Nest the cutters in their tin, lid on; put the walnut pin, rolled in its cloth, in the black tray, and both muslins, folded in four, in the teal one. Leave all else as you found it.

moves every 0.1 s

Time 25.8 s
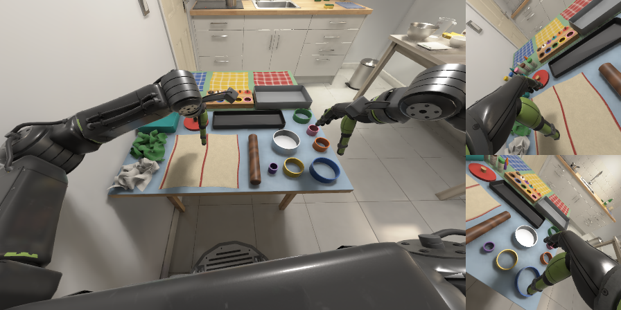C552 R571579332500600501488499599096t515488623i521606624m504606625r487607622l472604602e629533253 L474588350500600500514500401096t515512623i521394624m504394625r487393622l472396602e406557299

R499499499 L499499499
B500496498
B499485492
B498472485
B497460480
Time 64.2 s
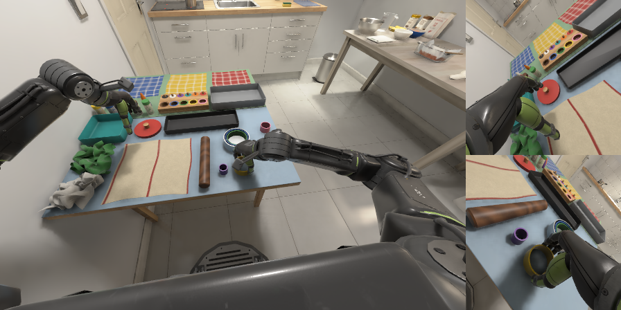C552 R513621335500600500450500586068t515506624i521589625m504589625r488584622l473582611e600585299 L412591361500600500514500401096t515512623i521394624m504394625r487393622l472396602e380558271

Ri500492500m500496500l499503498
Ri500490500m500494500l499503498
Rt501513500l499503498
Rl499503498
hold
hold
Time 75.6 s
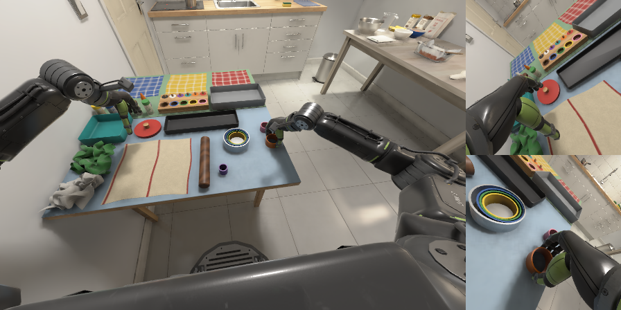C553 R545623367499600500465500594054t515511624i522581625m504580625r488576622l473578610e610578293 L410592361500600500514500401096t515512623i521394624m504394625r487393622l472396602e379559270

Rm500493499
Ri499490499
Rt500513499
hold
hold
hold
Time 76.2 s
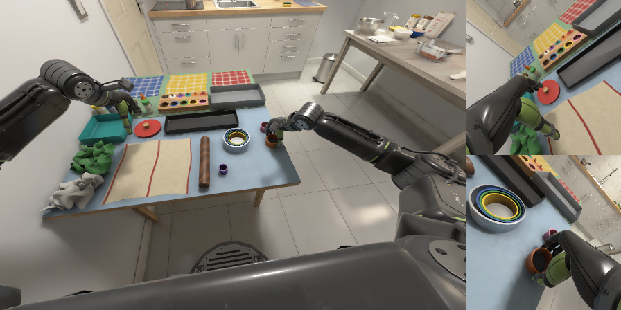C553 R545623367499600500465500594053t515511624i521580625m504578625r488572622l473575610e610578293 L410592361500600500514500401096t515512623i521394624m504394625r487393622l472396602e379559270

R500496499
R500493499
R500489499
R501486499
R501481500
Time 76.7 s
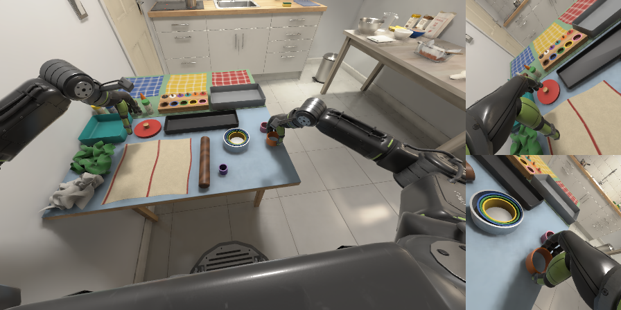C553 R545619367499600500465500594053t515511624i521580625m504578625r488572622l473575610e611577293 L410592361500600500514500401096t515512623i521394624m504394625r487393622l472396602e379559270

R500477500
R497475499
R493475499
R485481499500497500500
R479488499500494500500
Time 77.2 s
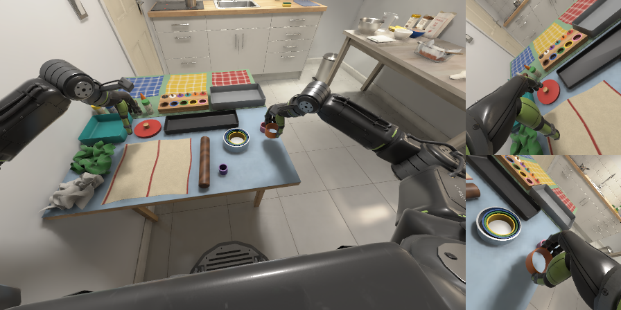C553 R540607367499600500462500593053t515511624i521580625m504578625r488572622l473575610e609573297 L410592361500600500515500401096t515512623i521394624m504394625r487393622l472396602e379559270

R474494499500492500500
R470497499500492500500
R468499499500492500500
R469499499500492500500e481500515
R469499498500492500500
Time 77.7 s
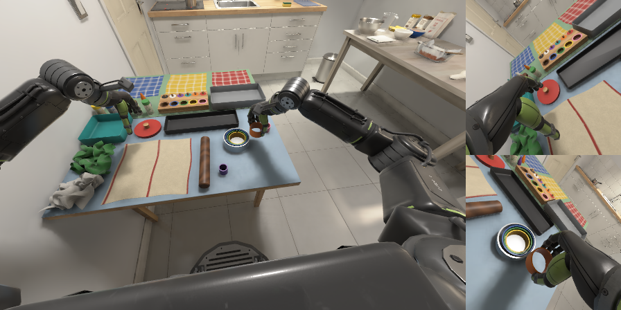C552 R525605367500600499449500586053t515511624i521580625m504578625r488572622l473575610e601574304 L412591361500600500514500401096t515512623i521394624m504394625r487393622l472396602e380558271

R469498498501492500500
R469499498501492500500
R470499499500492501500
R475501499500493501500
R482504499500495500500
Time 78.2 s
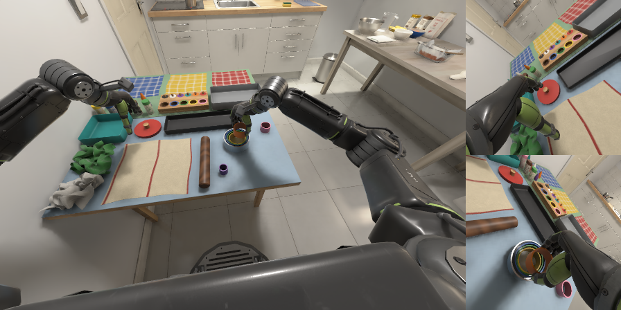C552 R510606367500600500437500578053t515511624i521580625m504578625r488572622l473575610e590575311 L412591361500600500514500401096t515512623i521394624m504394625r487393622l472396602e380558271

R491508499501497500500
R497510499
R500509498
R501506499
R501503499
